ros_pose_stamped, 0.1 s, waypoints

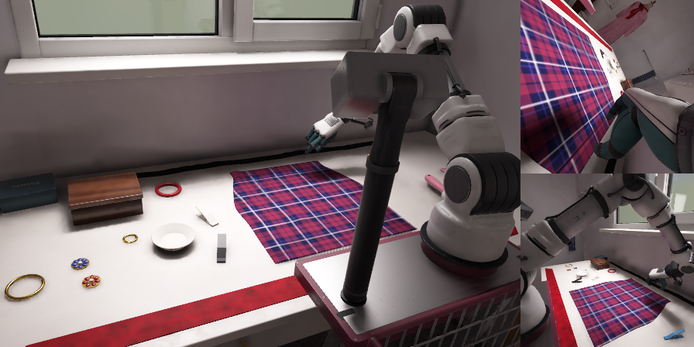R 886 -89 81, 34 28 -90, -40 91 13, 32, tips 15 15 124, 15 79 125, 6 43 74, -10 40 66. Camera -200 615 652, 80 -38 -47, -40 -92 6
pose: {position: {x: 0.8860, y: -0.0892, z: 0.0810}, orientation: {x: -0.188, y: 0.956, z: 0.107, w: 0.200}}
gripper: {position: 0.0318}
thumb: {thumb_x: 0.0153, thumb_y: 0.0146, thumb_z: 0.1242}
index: {index_x: 0.0153, index_y: 0.0793, index_z: 0.1252}
middle: {middle_x: 0.0060, middle_y: 0.0434, middle_z: 0.0744}
ring: {ring_x: -0.0098, ring_y: 0.0402, ring_z: 0.0663}

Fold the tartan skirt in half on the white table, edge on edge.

pose: {position: {x: 0.8902, y: -0.0968, z: 0.0752}, orientation: {x: -0.236, y: 0.947, z: 0.069, w: 0.206}}
gripper: {position: 0.0320}
thumb: {thumb_x: 0.0152, thumb_y: 0.0136, thumb_z: 0.1243}
index: {index_x: 0.0153, index_y: 0.0795, index_z: 0.1252}
middle: {middle_x: 0.0060, middle_y: 0.0434, middle_z: 0.0745}
ring: {ring_x: -0.0098, ring_y: 0.0402, ring_z: 0.0666}
